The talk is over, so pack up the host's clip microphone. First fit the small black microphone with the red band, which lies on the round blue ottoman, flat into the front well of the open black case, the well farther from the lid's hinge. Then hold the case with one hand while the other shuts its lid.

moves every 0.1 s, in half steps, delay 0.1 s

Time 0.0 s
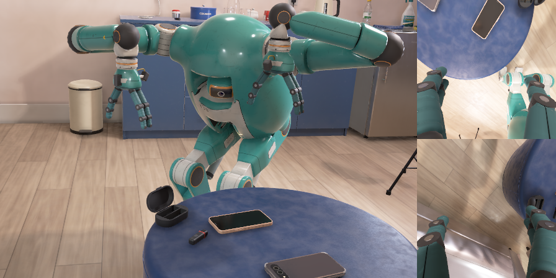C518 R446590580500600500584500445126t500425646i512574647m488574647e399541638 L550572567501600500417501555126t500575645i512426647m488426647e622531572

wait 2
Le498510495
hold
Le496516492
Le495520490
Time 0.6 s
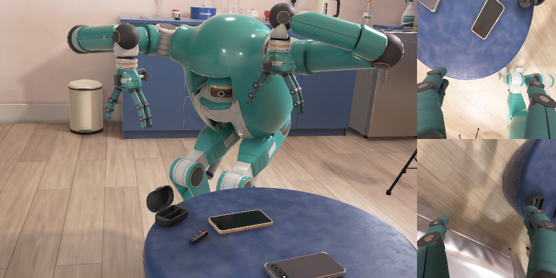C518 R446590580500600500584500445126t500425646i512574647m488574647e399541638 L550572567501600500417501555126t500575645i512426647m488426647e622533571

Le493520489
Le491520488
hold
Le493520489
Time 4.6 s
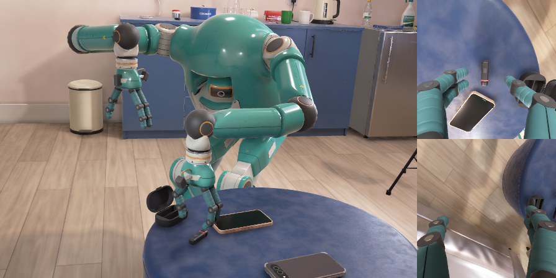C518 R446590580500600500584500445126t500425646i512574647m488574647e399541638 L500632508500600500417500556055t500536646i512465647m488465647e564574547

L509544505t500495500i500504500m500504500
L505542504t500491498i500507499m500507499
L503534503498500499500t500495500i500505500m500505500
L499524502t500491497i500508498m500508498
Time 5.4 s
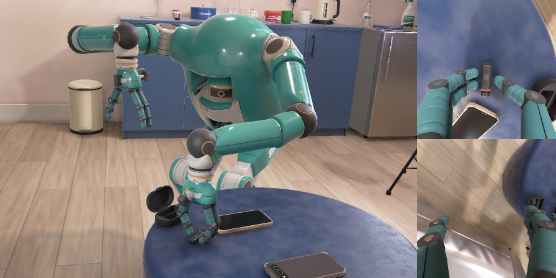C518 R446590580500600500584500445126t500425646i512574647m488574647e399541638 L502643510500600500417500555024t500521644i512479646m488479646e564578549

Lt500497501i500503501m500503501
hold
Lt500495500i500505500m500505500
Lt500498499i500502499m500502499
Lt500492497i500506498m500506498
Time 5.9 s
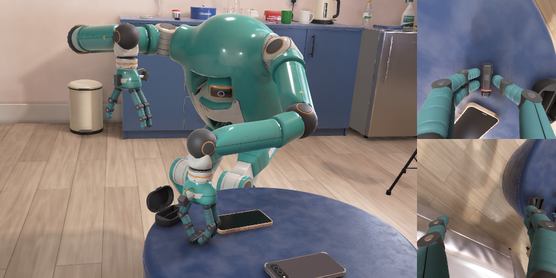C518 R446590580500600500584500445126t500425646i512574647m488574647e399541638 L502643509500600499417500555018t500518645i512482647m488482647e564578549

Lt500499500i500501500m500501500
Lt500495499i500504499m500504499
Lt500490496i500508497m500508497
Lt500488495i500510497m500510497
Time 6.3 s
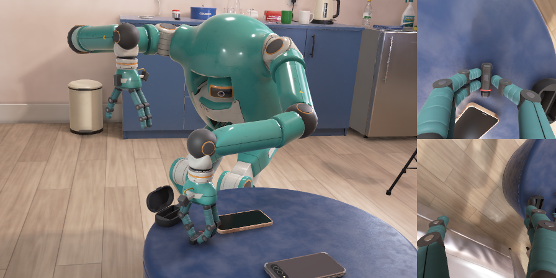C518 R446590580500600500584500445126t500425646i512574647m488574647e399541638 L502643509500600499417500555014t500515645i512484646m488484646e564578549

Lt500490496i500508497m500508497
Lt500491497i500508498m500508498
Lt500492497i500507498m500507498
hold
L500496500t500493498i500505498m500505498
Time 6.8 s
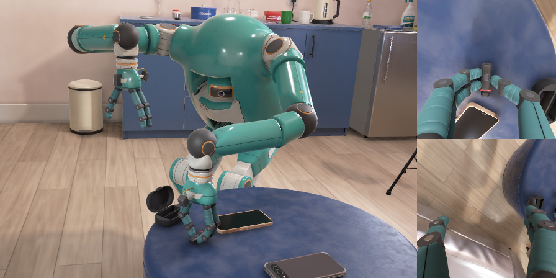C518 R446590580500600500584500445126t500425646i512574647m488574647e399541638 L502643509500600499417500555013t500515645i512485646m488485646e564578549

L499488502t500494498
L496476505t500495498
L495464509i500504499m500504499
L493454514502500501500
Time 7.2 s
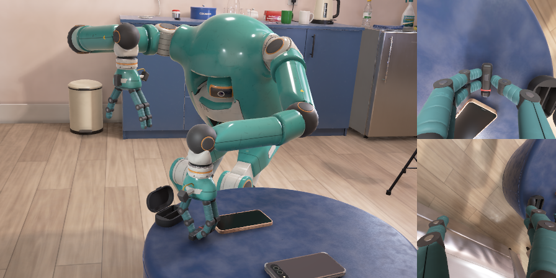C518 R446590580500600500584500445126t500425646i512574647m488574647e399541638 L501637511500600499417500555014t500516645i512484646m488484646e565576548

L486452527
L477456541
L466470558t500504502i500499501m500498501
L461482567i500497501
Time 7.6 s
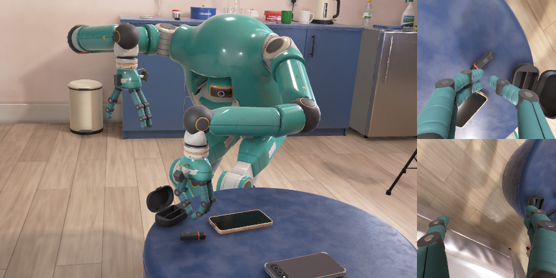C518 R446590580500600500584500445126t500425646i512574647m488574647e399541638 L495629521500600500417500555010t500514644i512487646m488487646e565574548

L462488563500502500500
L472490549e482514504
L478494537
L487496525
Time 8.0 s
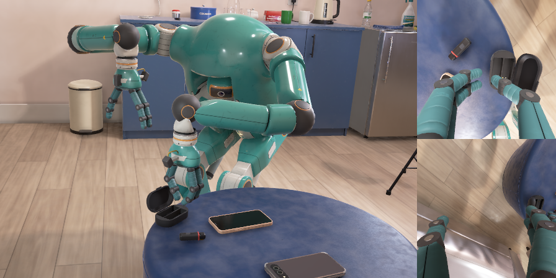C518 R446590580500600500584500445126t500425646i512574647m488574647e399541638 L490628530500600499417500556014t500516646i512485646m488485646e562577548

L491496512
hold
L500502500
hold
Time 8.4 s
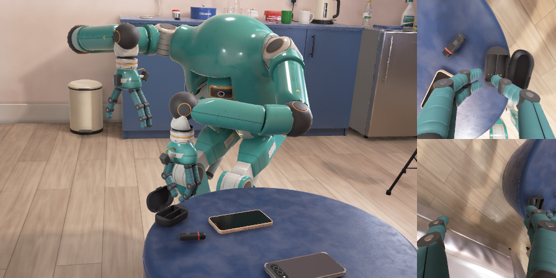C518 R446590580500600500584500445126t500425646i512574647m488574647e399541638 L489627532499600500417500556015t500516646i512485646m488485646e561577548

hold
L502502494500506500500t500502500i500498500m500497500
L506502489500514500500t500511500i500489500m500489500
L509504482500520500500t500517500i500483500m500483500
